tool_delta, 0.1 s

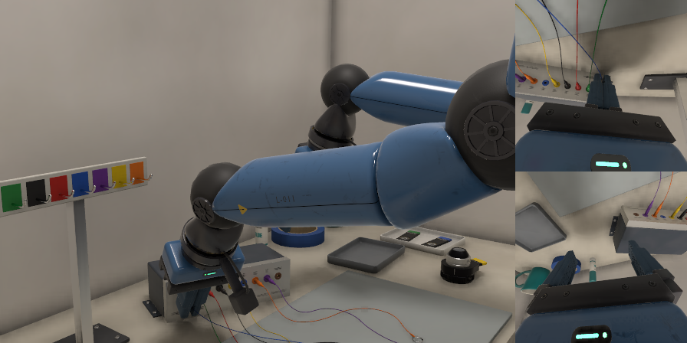R 78 250 886, -24 94 25, -72 0 -69, 94. L -98 331 723, -27 82 51, -89 0 -46, 5. Camera 1168, 0 19 98, 100 0 0

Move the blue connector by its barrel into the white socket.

R500500500 L495500503500500500495
